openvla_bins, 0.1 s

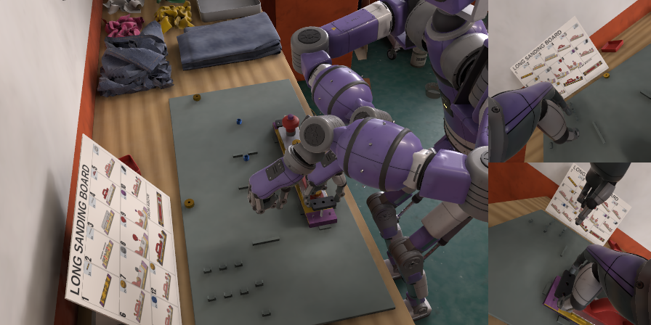R 187 90 1085, 8 74 67, -98 18 -7, 35, tips 15 12 125, 15 80 125, 6 45 63, -11 43 55. L 53 94 983, 6 72 70, 98 -18 9, 16, tips 15 -25 124, 15 -69 126, 7 -43 74, -10 -40 66. Base. Camera 915, -7 -71 -70

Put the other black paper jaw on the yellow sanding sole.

128 129 129 129 128 128 53 128 128 128 128 128 128 128 128 128 128 128 128 128 128 128 128 128 128 41 128 128 128 128 128 128 128 128 128 128 128 128 128 128 128
